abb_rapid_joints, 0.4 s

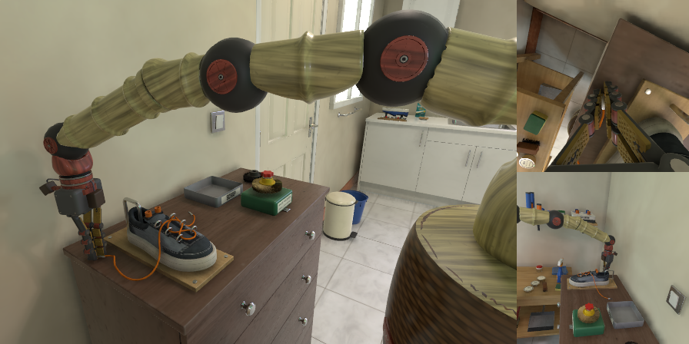R joints 7 75 10 30 0 66 168, 863 -109 19, -2 0 -100, 9 -100 0, 4. Torso joints 419. Base. Camera 354 389 440, 18 -92 -33, -98 -20 1
MoveAbsJ [7.5,74.9,9.7,29.9,0.0,66.0,167.5], vmax, fine, tool0;
g_MoveTo 4.4;
Set_torso [418.6];
Set_base [0.0,0.0,0.0];

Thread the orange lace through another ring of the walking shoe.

MoveAbsJ [7.5,74.6,10.1,30.2,0.2,65.3,167.5], vmax, fine, tool0;
g_MoveTo 16.0;
Set_base [0.1,0.0,0.0];
